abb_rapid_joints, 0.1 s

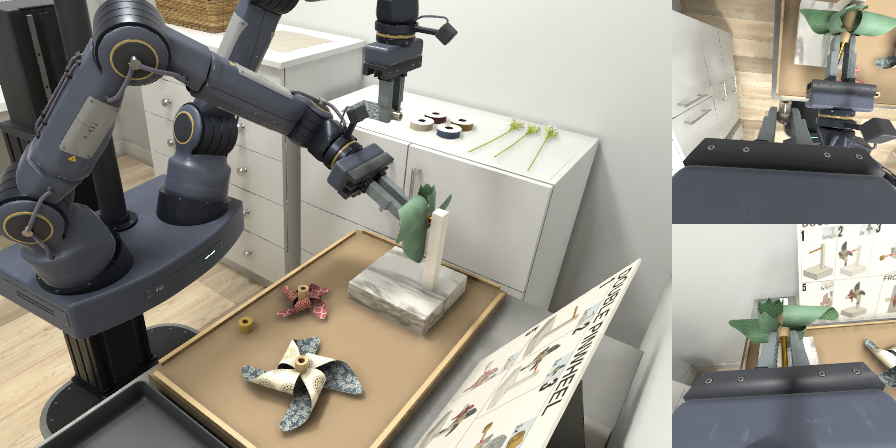R joints -43 50 6 88 -98 60 112, 583 99 184, 90 -11 -42, -12 -99 0, 17. L joints -11 23 6 63 -22 99 7, 494 211 294, 0 0 -100, -12 -99 0, 19. Torso joints 380. Base. Camera 863 -612 600, -42 75 -51, 86 51 3
T_ROB_R: MoveAbsJ [-42.6,49.5,6.5,87.9,-98.3,59.7,111.9], vmax, fine, tool0;
T_ROB_R: g_MoveTo 16.6;
T_ROB_L: MoveAbsJ [-10.5,23.3,6.5,63.3,-22.2,98.6,7.1], vmax, fine, tool0;
T_ROB_L: g_MoveTo 19.4;
Set_torso [379.6];
Set_base [0.0,0.0,0.0];

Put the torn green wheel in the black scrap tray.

T_ROB_R: MoveAbsJ [-45.5,47.8,7.2,92.5,-97.4,62.7,115.0], vmax, fine, tool0;
T_ROB_R: g_MoveTo 0.0;
T_ROB_L: g_MoveTo 0.0;
Set_base [0.2,0.0,0.0];
